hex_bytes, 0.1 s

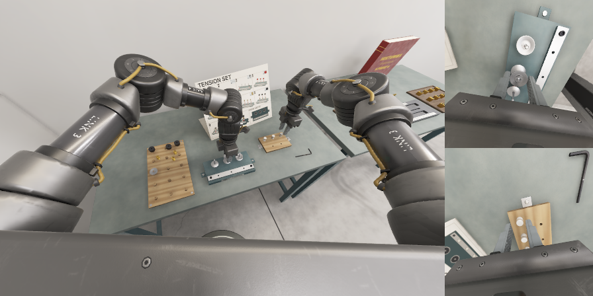R 327 587 544, 0 100 0, 30 0 -95, 29. L 24 574 370, 0 100 1, 30 1 -95, 36. Base. Camera 645, 0 81 59, 100 0 0

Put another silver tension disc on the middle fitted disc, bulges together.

800800800800800800BC67FC7F87FE800800800FFF800800800
